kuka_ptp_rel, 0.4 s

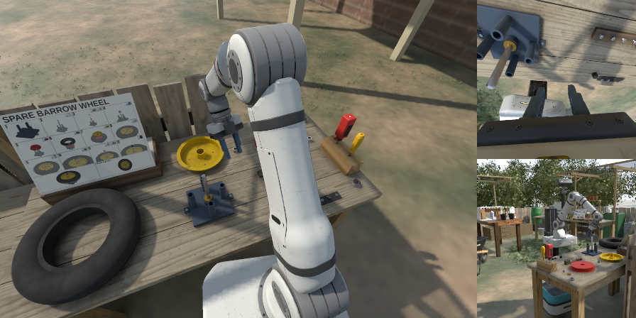R joints -15 32 97 -6 80 -9, 498 94 221, -44 -23 -87, 46 -89 0, 39. Torso joints 528. Base. Head -7 49. Camera 1 140 757, 65 -8 -75, -13 -99 0

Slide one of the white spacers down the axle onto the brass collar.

PTP_REL {A1 8.63, A2 5.37, A3 -5.00, A4 -10.15, A5 -3.90, A6 -16.55}
